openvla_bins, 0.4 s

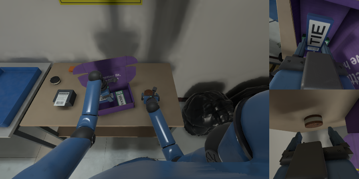R 112 42 927, 3 -28 96, -100 -3 2, 94. L -171 48 865, 20 52 83, -26 -79 56, 54. Base. Camera 848, 0 -58 -81

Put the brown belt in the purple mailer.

128 123 157 128 128 128 241 128 143 148 128 128 128 132 128 128 128
